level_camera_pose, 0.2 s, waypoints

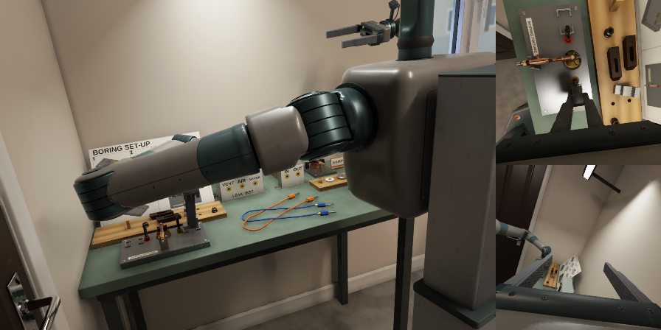R 319 -16 1249, -99 7 -14, -15 -28 95, 128. L -235 497 958, -9 99 8, -30 -11 95, 25. Base. Camera 546, -3 32 95, 99 10 0
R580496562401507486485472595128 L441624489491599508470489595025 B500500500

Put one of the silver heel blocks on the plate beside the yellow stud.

L441625490491599508470489595000
